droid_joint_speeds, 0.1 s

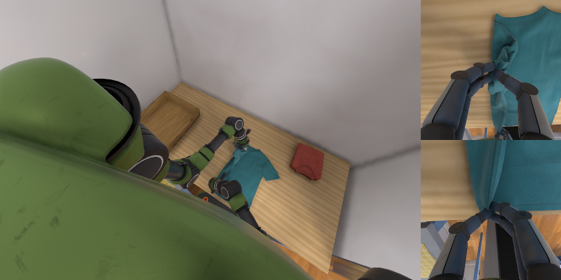R joints -60 -18 105 25 -54 140, 208 78 44, 0 0 -100, 4 -100 0, 0, tips 0 -6 146, 12 6 148, -12 5 147. L joints -9 5 91 39 -92 89, 501 88 97, 10 1 -99, -19 -98 -3, 0, tips 0 10 144, 12 -2 145, -12 -1 146. Torso joints 749. Base. Camera 85 35 935, 38 25 -89, 55 -84 0

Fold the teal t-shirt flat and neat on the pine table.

[0.00, 0.00, 0.00, 0.00, 0.00, 0.00, 1.00, 0.000, 0.000, 0.000, 0.000, 0.000, 0.000, 0.000, 0.000, 0.000, -0.03, 0.02, -0.07, 0.00, 0.06, -0.01, 1.00, 0.000, 0.000, 0.000, 0.000, 0.000, 0.000, 0.000, 0.000, 0.000, 0.000, 0.000, 0.000, 0.00]
